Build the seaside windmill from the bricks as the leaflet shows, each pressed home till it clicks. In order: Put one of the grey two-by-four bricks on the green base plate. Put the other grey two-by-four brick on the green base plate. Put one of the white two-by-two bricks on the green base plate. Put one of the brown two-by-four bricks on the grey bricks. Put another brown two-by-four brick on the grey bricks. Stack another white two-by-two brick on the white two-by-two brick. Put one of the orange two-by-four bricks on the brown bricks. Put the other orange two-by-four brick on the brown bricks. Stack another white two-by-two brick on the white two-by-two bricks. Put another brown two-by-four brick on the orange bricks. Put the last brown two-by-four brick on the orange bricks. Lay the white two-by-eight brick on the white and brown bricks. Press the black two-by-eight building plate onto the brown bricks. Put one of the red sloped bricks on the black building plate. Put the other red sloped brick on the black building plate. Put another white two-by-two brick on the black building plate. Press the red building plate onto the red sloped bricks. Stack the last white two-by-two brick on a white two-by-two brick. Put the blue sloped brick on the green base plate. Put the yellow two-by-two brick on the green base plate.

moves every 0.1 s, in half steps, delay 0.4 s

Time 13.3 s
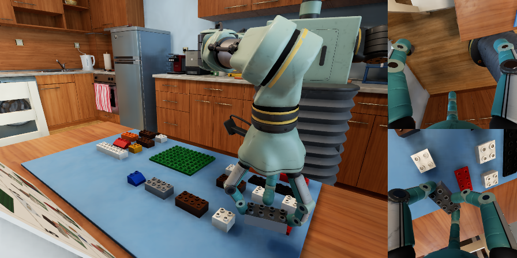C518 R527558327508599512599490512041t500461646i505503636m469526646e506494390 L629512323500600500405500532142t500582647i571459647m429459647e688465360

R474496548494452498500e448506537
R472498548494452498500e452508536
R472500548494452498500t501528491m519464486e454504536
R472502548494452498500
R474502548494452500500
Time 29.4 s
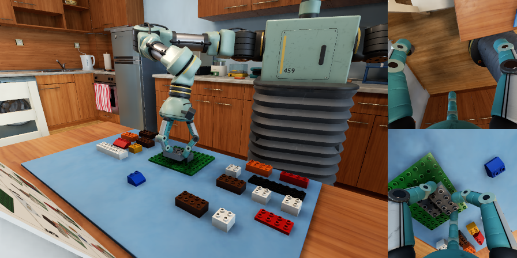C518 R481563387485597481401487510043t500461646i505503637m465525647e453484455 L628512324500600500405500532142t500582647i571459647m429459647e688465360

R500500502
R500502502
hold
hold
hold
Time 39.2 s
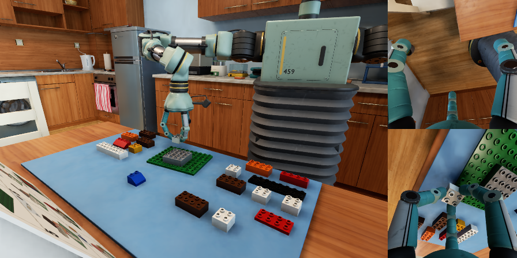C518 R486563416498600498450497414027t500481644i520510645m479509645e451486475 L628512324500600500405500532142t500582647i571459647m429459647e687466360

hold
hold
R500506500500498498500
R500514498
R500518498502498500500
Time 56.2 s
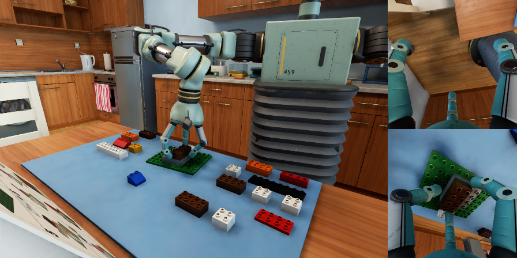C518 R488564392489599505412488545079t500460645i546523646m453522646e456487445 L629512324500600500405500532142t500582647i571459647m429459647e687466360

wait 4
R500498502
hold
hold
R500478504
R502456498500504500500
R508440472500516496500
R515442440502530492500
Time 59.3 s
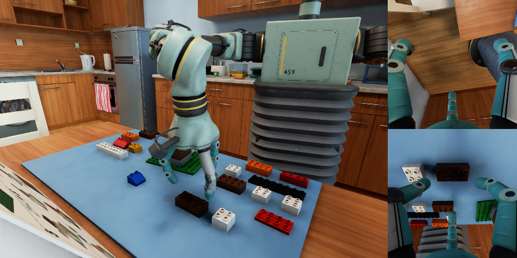C518 R499561347510598514460491591085t500450646i544525646m456525646e479491407 L629512324500600500405500532142t500582647i571459647m429459647e688466361

R500516502
hold
hold
hold
hold
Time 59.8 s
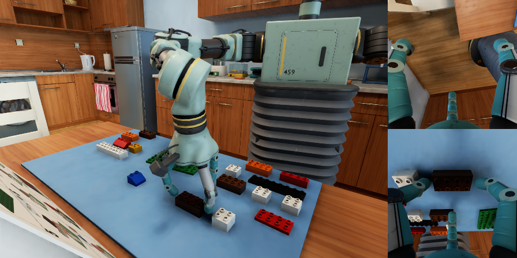C518 R499567347510598514460491591085t500450646i544525646m456525646e480495407 L629512323500600500405500532142t500582647i571459647m429459647e688466361

Rt500508500i492496500m508496500
Rt500512500i489494500m511494500
Rt500512500
Rt500504500i498498500m510494500
Rt500497500i502499500m510494500
Rt500505499i494494499m505497499
Rt500516497i481488496m514492495
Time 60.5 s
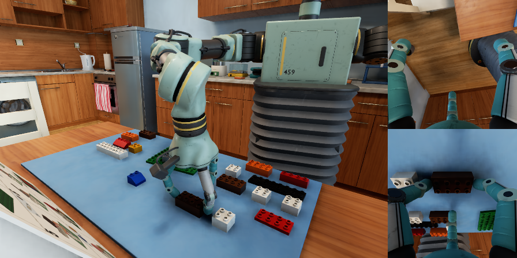C518 R499568347510598514461491591071t500457646i538523646m463521646e480496407 L629512324500600500405500532142t500582647i571459647m429459647e688466361

Rt500526493i470482490m522487489
Rt500526492i470480488m522487489
Rt500528490i471474486m517490491
Ri477469488m507496497
Rt500527491i481466489m502499501
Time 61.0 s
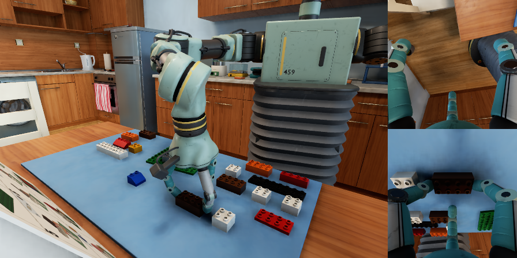C518 R499568347510598514460491591058t500459646i535525646m477513644e480496407 L629512324500600500405500532142t500582647i571459647m429459647e688466361

Ri482465488m502499500
hold
R500496504i482464487m502500499
R500488504i482463487
R500478504
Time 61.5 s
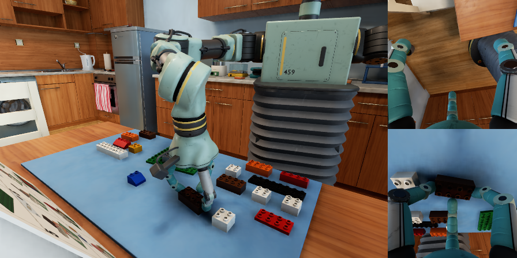C518 R499568347510598514460491591041t500462646i527530645m494504637e480496407 L629512324500600500405500532142t500582647i571459647m429459647e688466361

R500464502i483462487m501501499
R500458504498496500500i482464487m501499499
R496458514498484500500
R492466526496470500500i482464487
R486474540496460500500
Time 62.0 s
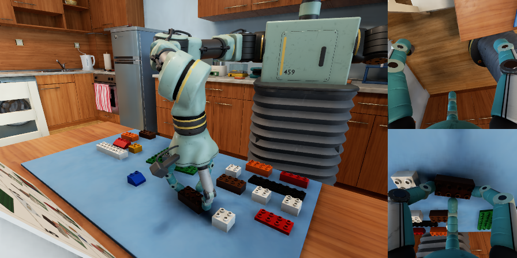C518 R499567347510598514460491591041t500461646i528528646m495504637e480495407 L629512323500600500405500532142t500582647i571459647m429459647e688466361

R482480548494456500500
R477484556496454500500i482463487
R475484558496454500500
R477486560496454500500
R477486560496454500500
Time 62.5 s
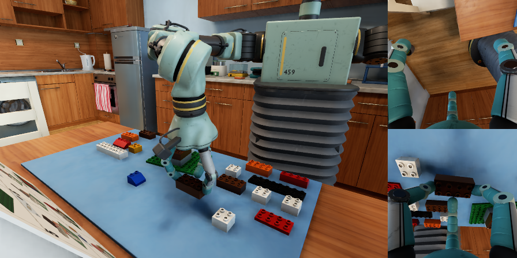C518 R498560350508599514449493586041t500461646i530527646m496503636e477490410 L629512323500600500405500532142t500582647i571459647m429459647e688466361

R477486562498454502500
R475486562498454502500
R475486560498454502500
R475488560500454500500
R475488560500454502500
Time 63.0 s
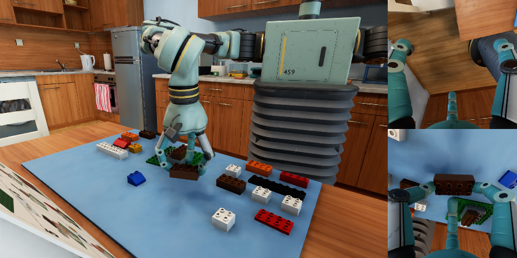C518 R493557361504599512424495564042t500461646i534525647m496503636e468486420 L629512324500600500405500532142t500582647i571459647m429459647e688466361

R475488560500454502500
R477488560500454502500
R477488560500454502500
R477488560502454502500
R477488560502454502500
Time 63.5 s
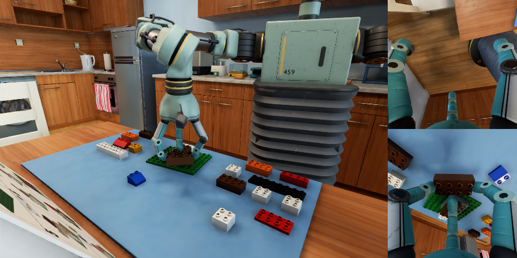C518 R487555375498599511406494532042t500461646i535525647m496503636e461481433 L629512324500600500405500532142t500582647i571459647m429459647e687466360

R477490560502454502500
R477492558502454502500
R479494554504454502500
R482496548504454502500
R486498542504454504500
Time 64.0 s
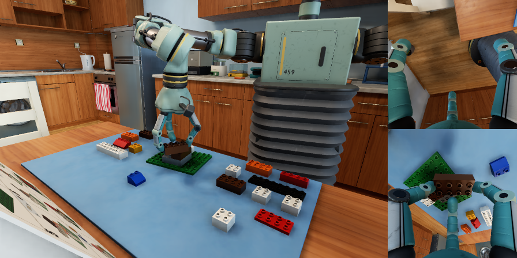C518 R482553387493599510400493499042t500461646i535525647m496503636e457479445 L629512324500600500405500532142t500582647i571459647m429459647e687466360

R488502536504454504500
R492506524504454504500
R494510516506458502500
R498508508504470502500
hold
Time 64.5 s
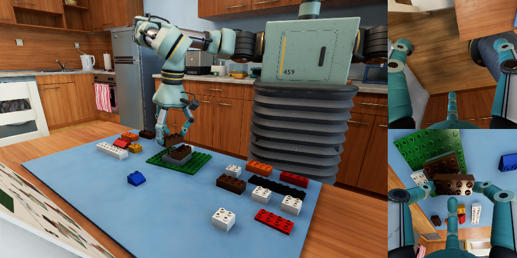C518 R477552397488599509406492466042t500461646i535525647m496503636e454477454 L628512324500600500405500532142t500582647i571459647m429459647e687466360

hold
R502496502500498500500
hold
hold
hold
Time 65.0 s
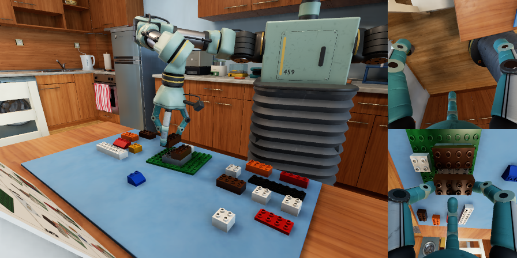C518 R476554399484598508417491445042t500461646i535525647m496503636e454477455 L628512324500600500405500532142t500582647i571459647m429459647e687466360

R502508500496498498500
R504520500494494498500
R504528500
R504526500
R502520500
R502516500
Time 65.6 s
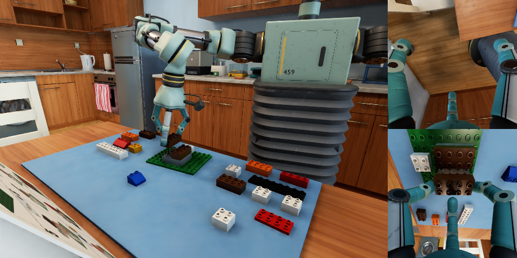C518 R476555399485599507417491444042t500461646i535525647m496503636e454478456 L629512324500600500405500532142t500582647i571459647m429459647e687466360

R502510502
R502506502
hold
R502500502
R502500502
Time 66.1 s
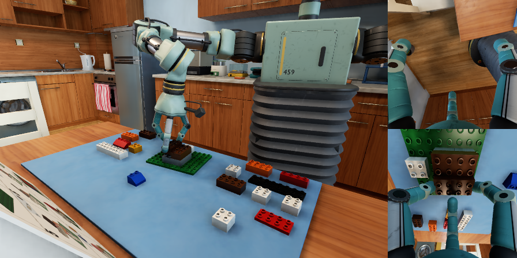C518 R476560399485599505419491443042t500461646i535525647m496503636e454481455 L628512324500600500405500532142t500582647i571459647m429459647e687466360

hold
R500500502
hold
hold
R502502502
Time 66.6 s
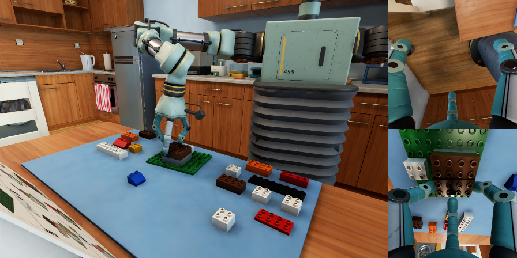C518 R476561399485599505418491443042t500461646i535525647m496503636e454481455 L628512324500600500405500532142t500582647i571459647m429459647e687466360

R502506502
R502510502
R500514502
R500518502
R500522502
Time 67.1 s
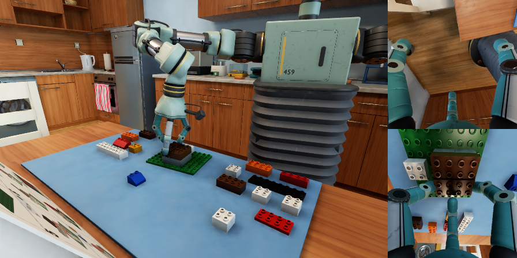C518 R476561399485599505418491443042t500461646i535525647m496503636e454481455 L629512324500600500405500532142t500582647i571459647m429459647e687466360

R500526502i468477485
R500528502
hold
hold
hold
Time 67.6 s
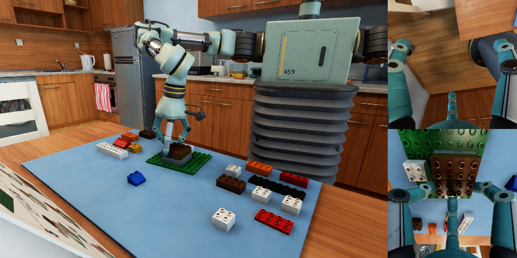C518 R477563399486599505418491443042t500462646i535525647m496503636e454482455 L629512324500600500405500532142t500582647i571459647m429459647e687466360

hold
R494508504
R494496504t500518495i476482492m501499500
R494494504t500506499i492492499m501500500
Rt500499500i502499500m500500499
Rt500497500i504499500m499501499
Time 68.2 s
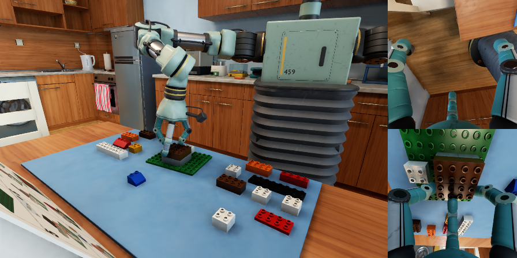C518 R477563399486599504420491441041t500464645i531530645m495503636e454482455 L629512324500600500405500532142t500582647i571459647m429459647e687466360

Rt500497500i505499500m498502500
Rt500496500i504500500m496502501
Rt500486501i514500501m476513508
Ri516498501m470517509
Rt500492501i512496501m471517508
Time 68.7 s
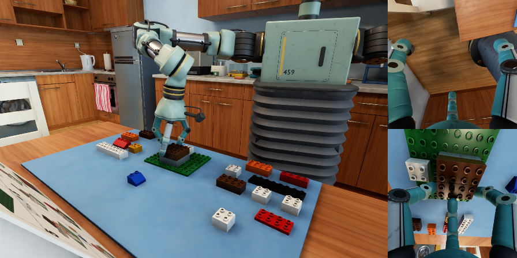C518 R476563399486599505419491443045t500462645i532533645m494504636e454482455 L628512324500600500405500532142t500582647i571459647m429459647e687466360

Ri503495500m481511503
Ri497495500m490506501
Ri496496500
Rm497501500
hold
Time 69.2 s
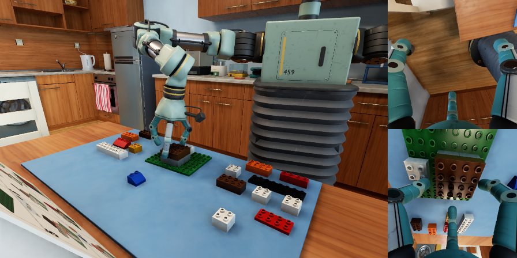C518 R476563399485599505418491443082t500450646i547530646m465521646e454482455 L628512324500600500405500532142t500582647i571459647m429459647e687466360

hold
R502476502i499498500
R504456500500498498500
R524444490500494496500
R548450480500486494500t500504500i496498500m504498500
R578470467500482492500t500512500i489494500m511494500
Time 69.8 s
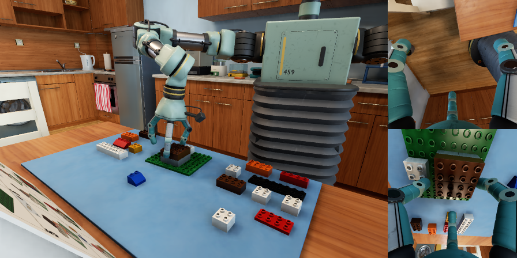C518 R476563399485599505418491443085t500450646i544526646m457524646e454482455 L628512324500600500405500532142t500582647i571459647m429459647e687466360

R598488455500480492500t500512500
R611506449498480490500t500512500i490494500m510494500
R615514447498478490500t500501500i499499500m501500500
R615518449498478490500t500508498i490494498m510494498
R615518449498478490500t500503500i497499500m502499500
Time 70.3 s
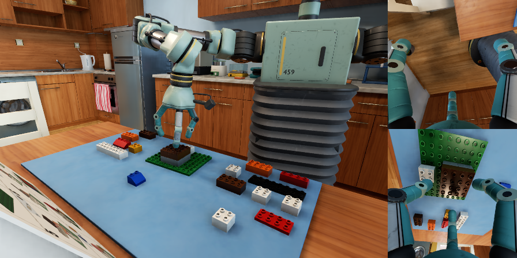C518 R487554394489599504424494436066t500459647i536521646m464520646e456477448 L628512324500600500405500532142t500582647i571459647m429459647e687466360

R608518453498480490500t500504500i496498500m503498500
R598516455496478492500t500502500i496498500m503498500
R580512465496480492500t500513496i483490494m517490494
R562510473496480492500t500503499i496498499m503498499
R538504486498486492500t500510497i489493496m511494496
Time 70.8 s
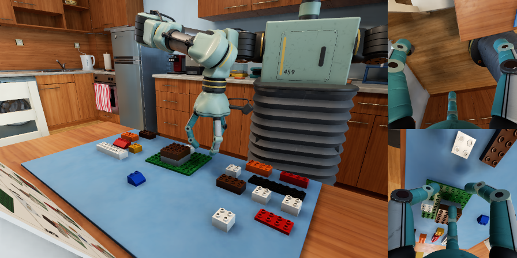C518 R511558383495600502434498425050t500467646i529517646m472516646e464480428 L629512324500600500405500532142t500582647i571459647m429459647e687466360

Rt500494503i509505504m492505504
R504498500i508504503
hold
hold
Rt500499500m498501500
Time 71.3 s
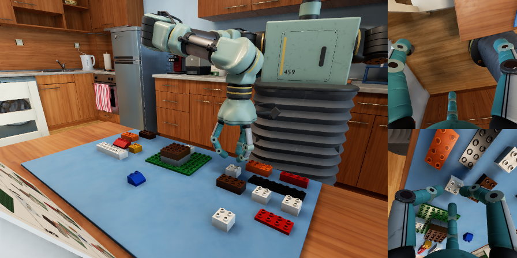C518 R524560378500600500444500417029t500476644i518510643m481511643e470482419 L629512323500600500405500532142t500582647i571459647m429459647e687466360

hold
hold
R498498504
hold
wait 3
R500516502
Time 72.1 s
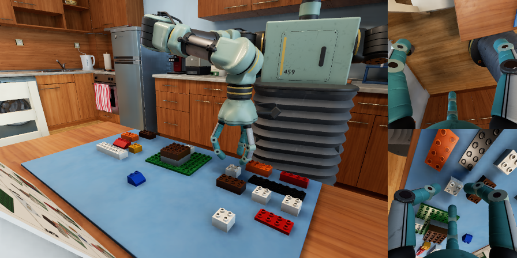C518 R523560378500600500444500417047t500469647i527515647m473516647e469483419 L629512324500600500405500532142t500582647i571459647m429459647e687466360

R500534502
R500542502
R500538502
R500528502
R500520502
R502512502
